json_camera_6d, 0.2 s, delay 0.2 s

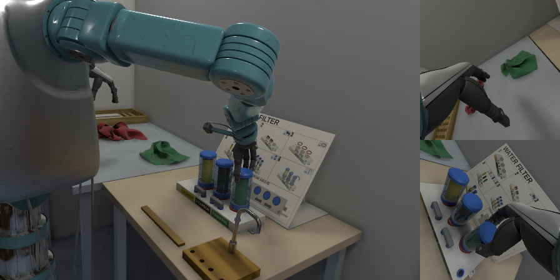R 94 97 930, -7 96 28, 44 -22 87, 61, tips 15 9 124, 21 85 125, 4 85 126. L -411 -148 1251, -7 96 28, -55 19 -81, 96, tips 15 12 123, 21 -106 124, 4 -106 125. Base. Camera 480, 7 -96 -28
{"right": {"position": [0.094, 0.097, 0.930], "rotation": [-0.893, -0.183, 0.411, 0.444, -0.222, 0.868], "gripper": 0.061, "thumb": [0.015, 0.009, 0.124], "index": [0.021, 0.085, 0.125], "middle": [0.004, 0.085, 0.126]}, "left": {"position": [-0.411, -0.148, 1.251], "rotation": [0.834, 0.210, -0.510, -0.547, 0.194, -0.814], "gripper": 0.096, "thumb": [0.015, 0.012, 0.123], "index": [0.021, -0.106, 0.124], "middle": [0.004, -0.106, 0.125]}, "base": [0.000, 0.000, 0.000]}

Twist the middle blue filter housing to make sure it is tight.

{"right": {"position": [0.085, 0.052, 0.934], "rotation": [-0.887, -0.186, 0.423, 0.457, -0.221, 0.861], "gripper": 0.063, "thumb": [0.015, 0.008, 0.124], "index": [0.021, 0.085, 0.125], "middle": [0.004, 0.085, 0.126]}, "left": {"position": [-0.411, -0.149, 1.251], "rotation": [0.834, 0.209, -0.510, -0.547, 0.194, -0.814], "gripper": 0.096, "thumb": [0.015, 0.012, 0.123], "index": [0.021, -0.106, 0.124], "middle": [0.004, -0.106, 0.125]}, "base": [0.000, 0.000, 0.000]}
